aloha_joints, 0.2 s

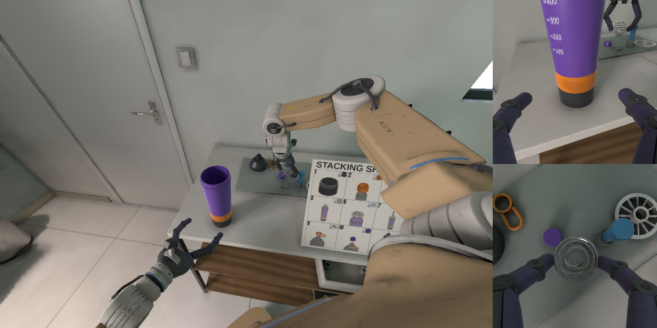R joints 106 39 -128 81 -75 -6 -62, 453 -488 92, 9 -41 -91, -98 -22 0, 47, tips 0 -32 146, 0 32 147. L joints 15 14 -49 101 -14 -20 111, 399 -79 86, 53 -82 -24, -84 -54 0, 103, tips 0 60 147, 0 -60 147. Torso joints 516. Base. Head -33 39. Camera 92 -48 576, 65 -42 -63, -54 -84 0
[0.253, 0.237, -0.863, 1.764, -0.240, -0.344, 1.942, 0.82, 0.000, 0.060, 0.147, 0.000, -0.060, 0.147, 1.843, 0.680, -2.236, 1.411, -1.310, -0.113, -1.077, 0.37, 0.000, -0.032, 0.146, 0.000, 0.032, 0.147, 0.516, 0.000, 0.000, 0.000, -0.568, 0.679]

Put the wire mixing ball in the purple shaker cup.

[0.253, 0.237, -0.863, 1.765, -0.240, -0.344, 1.942, 0.82, 0.000, 0.060, 0.147, 0.000, -0.060, 0.147, 1.850, 0.681, -2.234, 1.424, -1.313, -0.114, -1.080, 0.26, 0.000, -0.022, 0.144, 0.000, 0.018, 0.144, 0.516, 0.000, 0.000, 0.000, -0.568, 0.679]
